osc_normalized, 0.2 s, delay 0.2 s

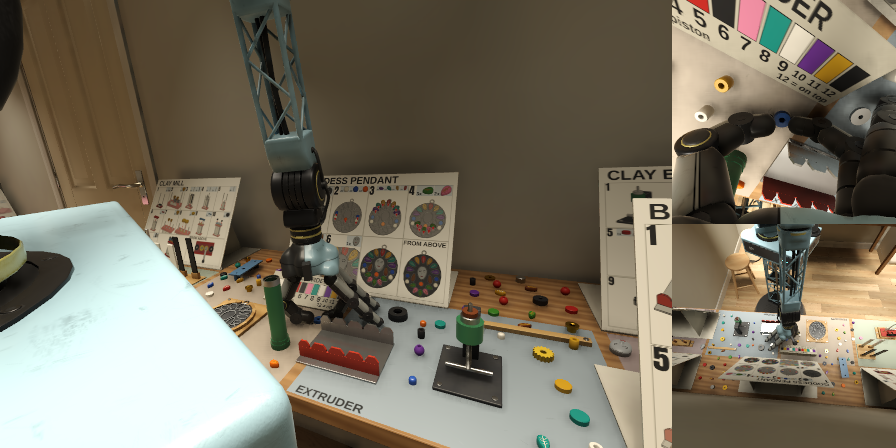R 462 326 784, 3 -2 -100, 77 -63 4, 14, tips 0 -22 157, 30 116 165, 0 15 160, -30 116 164. Camera 153 -163 1141, 59 77 -26, 78 -62 -8

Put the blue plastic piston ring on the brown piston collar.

[0.002, -0.005, 0.071, 0.000, 0.000, 0.000, 1.00, 0.000, 0.000, 0.000, 0.000, -0.006, 0.001, 0.000, 0.000, 0.000, 0.000, 0.000, 0.000]
